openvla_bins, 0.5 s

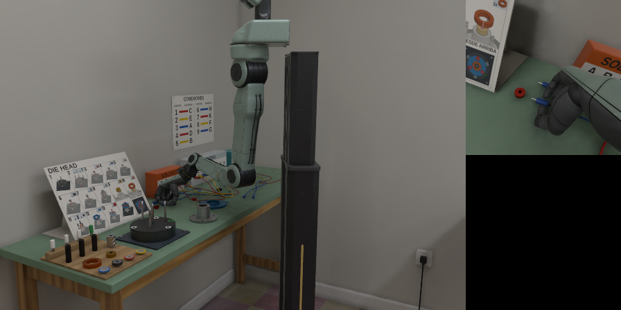R -322 242 2004, -18 98 -12, -85 -9 52, 10, tips 22 35 128, 24 77 131, 7 52 90, -13 48 79. Base. Camera 586, 0 -98 -18

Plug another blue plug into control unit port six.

128 128 128 128 128 128 6 128 132 128 128 125 128 128 128 128 128 128 128 128 128 128
